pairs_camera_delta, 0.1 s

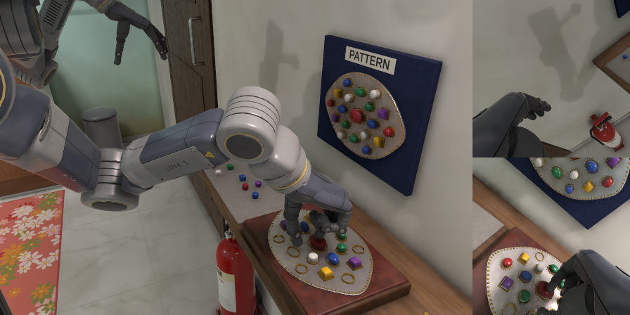R 116 120 552, 0 89 46, 93 -18 34, 14, tips 15 25 125, 15 64 123, 7 44 74, -10 40 66, -22 39 60. L -245 -257 911, 4 88 47, -93 20 -31, 96, tips 15 12 123, 21 -106 124, 4 -106 125, -13 -107 122, -28 -104 102. Base. Camera 424, -4 -88 -47

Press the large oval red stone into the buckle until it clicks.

R: position x=-4 y=+8 z=+1 rotation rx=-1.1 ry=-1.2 rz=+2.2 grip=+6 thumb thumb_x=+0 thumb_y=+0 thumb_z=+0 index index_x=-1 index_y=+13 index_z=+4 middle middle_x=+0 middle_y=+0 middle_z=+0 ring ring_x=+0 ring_y=+0 ring_z=-1 little little_x=+0 little_y=+0 little_z=+0 | L: position x=+2 y=+0 z=+0 rotation rx=+0.0 ry=-0.1 rz=+0.1
